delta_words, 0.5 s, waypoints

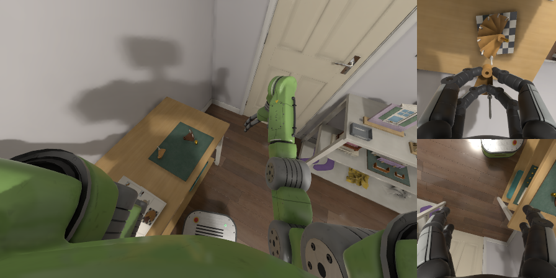R 267 586 429, 0 100 0, -99 0 17, 126, tips 18 -74 147, 18 74 147, -18 74 147, -18 -74 147. L -690 632 124, -8 100 5, -39 2 -92, 12, tips 19 14 146, 18 -13 146, -18 -5 145, -18 6 145. Base. Camera 863, 0 85 53, 100 0 0

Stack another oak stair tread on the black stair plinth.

R right 1 L right 29 down 2 near 45 ccw 1 close 11t500482492i500527486m500523486r500477486 B500500500
